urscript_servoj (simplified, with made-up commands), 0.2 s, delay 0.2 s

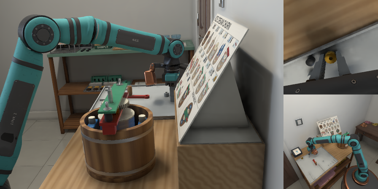R joints -52 21 87 0 72 -135, 556 624 821, 0 0 -100, 11 -99 0, 26. Camera 930 -628 1284, -37 87 -32, 93 37 -7
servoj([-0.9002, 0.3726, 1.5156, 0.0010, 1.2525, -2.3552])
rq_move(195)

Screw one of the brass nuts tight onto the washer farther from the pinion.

servoj([-0.8778, 0.3158, 1.5385, 0.0011, 1.2860, -2.3776])
rq_move(252)
